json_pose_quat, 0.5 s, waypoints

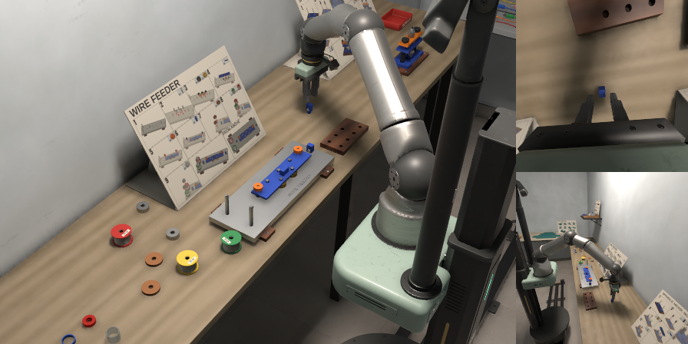R 554 -397 69, 0 0 -100, 12 99 0, 30. Base. Camera -342 1155 1201, 45 -63 -63, -82 -58 0
{"arm": {"position": [0.554, -0.397, 0.069], "rotation": [0.001, -0.058, -0.998, 0.001], "gripper": 0.030}, "base": [0.000, 0.000, 0.000]}

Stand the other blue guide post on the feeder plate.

{"arm": {"position": [0.555, -0.396, 0.030], "rotation": [0.000, -0.049, -0.999, 0.001]}}
